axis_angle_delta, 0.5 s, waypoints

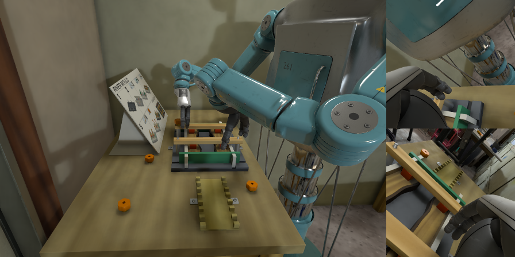R 405 -248 97, 0 0 -100, 26 97 0, 44, tips 16 18 124, 22 77 125, 4 77 125. L 327 20 143, 0 0 -100, 86 50 0, 96, tips 15 9 124, 22 -103 125, 4 -103 126. Base. Camera 619 518 431, -28 -87 -41, -95 30 2

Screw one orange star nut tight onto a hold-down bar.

right position: 2.2 -2.8 -0.1; rotation: 0.55 0.74 0.39 0.1; gripper: 2.8; thumb: -0.1 0.7 0.0; index: -0.1 -1.0 0.0; middle: 0.0 -1.0 0.0
left position: 0.0 0.0 0.0; thumb: 0.0 -0.1 0.0; index: 0.0 0.0 0.0; middle: 0.0 0.0 0.0
base: 0.0 0.0 0.0
